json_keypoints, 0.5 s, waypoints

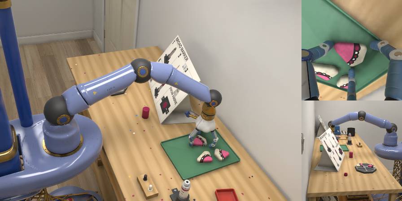R 658 -124 24, 0 -1 -100, 100 9 0, 88, tips 0 -52 147, 45 26 146, -45 26 147. Base. Camera -48 -885 1053, 37 68 -64, 91 -40 10
{"arm": {"points": [657.6, -122.7, 144.0, 603.9, -128.8, 24.0, 711.1, -118.6, 23.9], "thumb": [0.0, -52.0, 146.7], "index": [44.8, 25.7, 146.5], "middle": [-45.0, 25.8, 146.6]}, "base": [0.0, 0.0, 0.000]}

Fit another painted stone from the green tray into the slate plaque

{"arm": {"points": [657.4, -122.6, 142.0, 609.2, -128.2, 22.0, 705.8, -119.1, 21.9], "thumb": [0.0, -48.0, 146.7], "index": [39.3, 22.9, 146.5], "middle": [-39.6, 23.1, 146.6]}, "base": [0.3, -0.3, 0.000]}
